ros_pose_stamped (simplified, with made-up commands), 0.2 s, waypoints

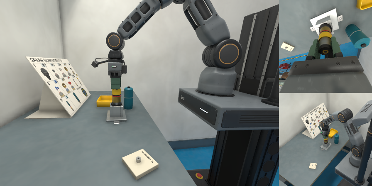R 504 -65 154, -1 0 -100, -9 -100 0, 34. Base. Camera 469 523 259, -12 -97 -23, -99 12 4
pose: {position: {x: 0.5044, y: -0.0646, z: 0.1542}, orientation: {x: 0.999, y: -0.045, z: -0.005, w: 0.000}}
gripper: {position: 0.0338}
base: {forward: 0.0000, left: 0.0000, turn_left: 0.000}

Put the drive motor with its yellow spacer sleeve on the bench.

pose: {position: {x: 0.5155, y: -0.0558, z: 0.1742}, orientation: {x: 0.999, y: -0.045, z: -0.005, w: -0.002}}
gripper: {position: 0.0003}
base: {forward: -0.0001, left: 0.0000, turn_left: -0.001}
